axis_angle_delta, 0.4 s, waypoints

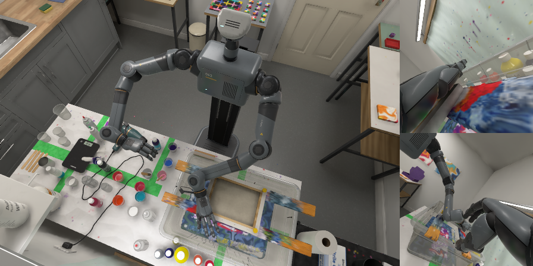R 539 -203 366, 0 63 -77, 1 77 63, 55, tips 17 11 124, 27 82 125, 6 83 125, -16 82 121. L 695 173 193, 34 33 -88, -64 -61 -47, 28, tips 59 -103 74, 33 -143 97, 6 -153 101, -22 -144 97. Base. Camera 804 178 1365, -42 -18 -89, -41 91 1

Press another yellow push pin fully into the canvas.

right position: 0.0 0.0 0.0; thumb: 0.0 -0.1 0.0; index: 0.0 0.0 0.0; middle: 0.0 0.0 0.0
left position: -0.2 0.1 -0.9; rotation: 0.60 -0.78 -0.16 0.2; gripper: 2.9; thumb: -0.1 0.0 0.0; index: 0.0 0.0 0.0; ring: 0.0 0.0 -0.1
base: 0.0 0.0 0.0
